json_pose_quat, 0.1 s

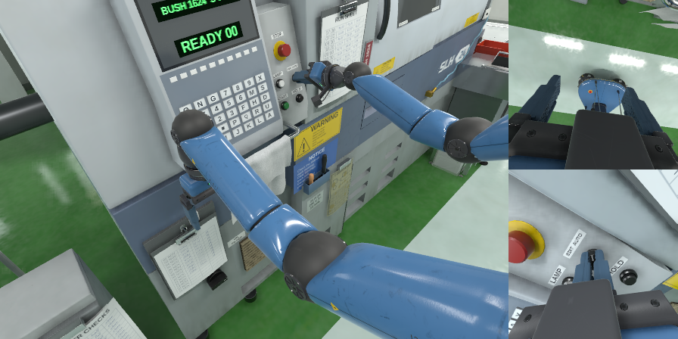R 891 -285 1249, 96 1 -27, -19 -70 -69, 8. L 683 216 1152, 0 0 -100, 0 -100 0, 94. Camera 235 408 1662, 62 -45 -64, -64 -76 -9
{"right": {"position": [0.891, -0.285, 1.249], "rotation": [0.237, -0.736, 0.308, -0.555], "gripper": 0.008}, "left": {"position": [0.683, 0.216, 1.152], "rotation": [0.000, 1.000, 0.000, 0.000], "gripper": 0.094}}

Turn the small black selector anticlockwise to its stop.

{"right": {"position": [0.891, -0.286, 1.248], "rotation": [0.133, -0.779, 0.168, -0.588], "gripper": 0.000}, "left": {"position": [0.683, 0.215, 1.152]}}
